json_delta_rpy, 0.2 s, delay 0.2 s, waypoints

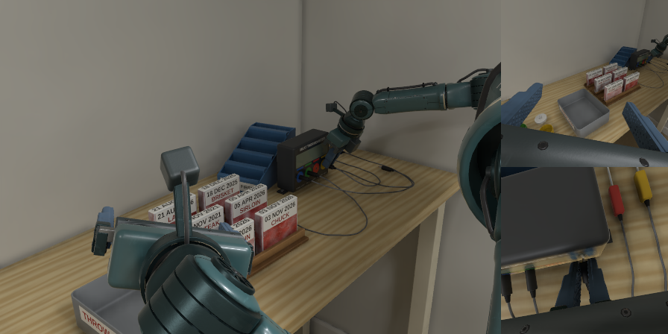R 603 -449 51, 46 -7 -88, -15 -99 0, 11. L 365 466 358, 73 -65 -22, -68 -67 -28, 110. Base. Camera 35 808 620, 51 -77 -39, -84 -54 -3

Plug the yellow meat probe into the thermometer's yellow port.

{"right": {"position": {"x": -1.1, "y": 1.7, "z": 0.0}, "rotation": {"roll": 0.4, "pitch": 0.2, "yaw": -0.2}, "grip": 0.17}, "left": {"position": {"x": 0.0, "y": 0.2, "z": -0.1}}, "base": {"forward": -0.3, "left": 0.5, "turn_left": 0.0}}
